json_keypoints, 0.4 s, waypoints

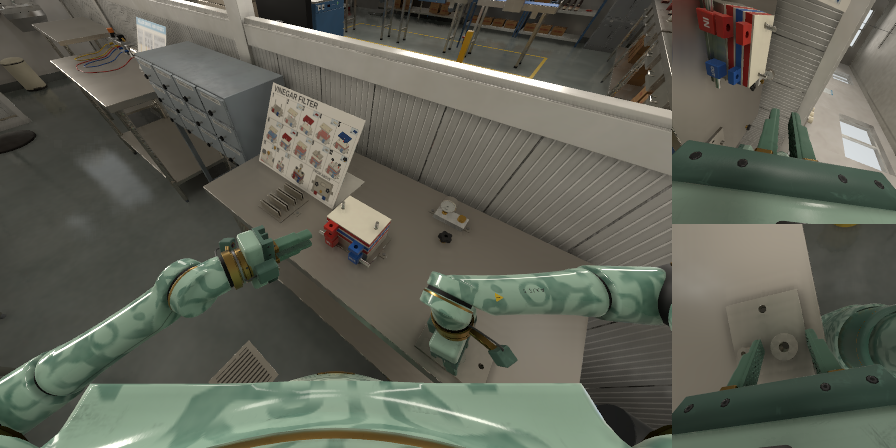R 191 -262 39, -29 -35 -89, -77 63 0, 55. L 374 63 212, 56 -81 -18, 18 -9 98, 13. Base. Head 0 52. Camera 117 0 594, 61 0 -79, 0 -100 0
{"right": {"points": [225.5, -219.7, 146.0, 219.5, -285.5, 39.1, 161.6, -238.0, 39.3]}, "left": {"points": [306.9, 160.5, 234.1, 377.1, 61.9, 228.6, 371.0, 65.0, 195.8]}, "base": [0.0, 0.0, 0.000], "head": [-0.001, 0.909]}

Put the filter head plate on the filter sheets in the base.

{"right": {"points": [225.0, -219.8, 133.5, 219.3, -284.7, 26.0, 161.3, -237.3, 26.5]}, "left": {"points": [306.8, 160.5, 234.0, 377.0, 61.9, 228.7, 370.9, 65.0, 195.9]}}
